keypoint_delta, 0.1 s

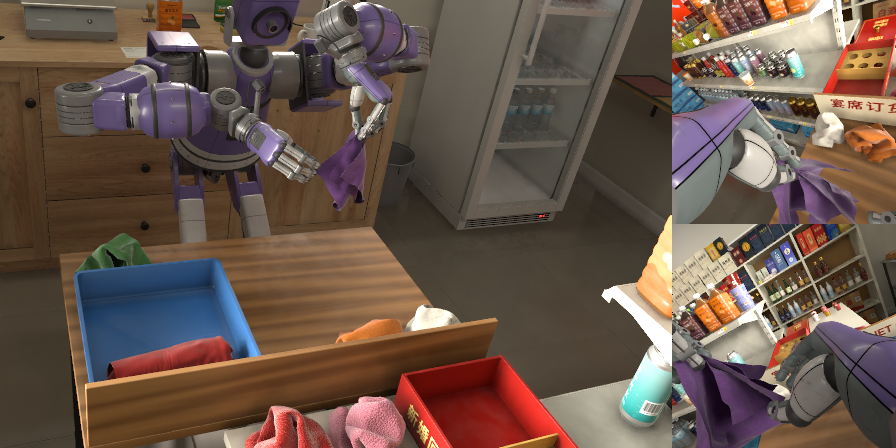R 52 640 1276, 92 40 4, 10 -14 -98, 25, tips 15 27 125, 21 67 125, 4 67 125, -12 67 122. L 145 564 1292, -5 99 -13, -94 0 33, 0, tips 14 -40 124, 26 -47 125, 3 -49 127, -13 -47 121. Base. Camera 927, 8 52 85, 99 -16 0

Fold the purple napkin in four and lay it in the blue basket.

R511505500500501505500500496t500500500i500500500m500500500r500500500 L500500500t503479491i494511495m501509495r500500500 B500500500
